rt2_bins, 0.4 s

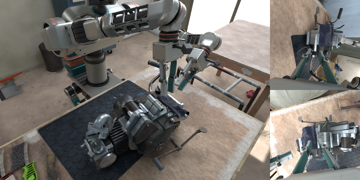R 819 -175 238, 23 -10 -97, -8 -99 9, 28. L 782 -12 152, 3 -83 -55, -23 -55 81, 31. Camera 1092 -624 654, -54 55 -64, 69 72 3

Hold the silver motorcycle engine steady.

0 131 126 121 132 125 111 205 128 121 122 122 141 136 201
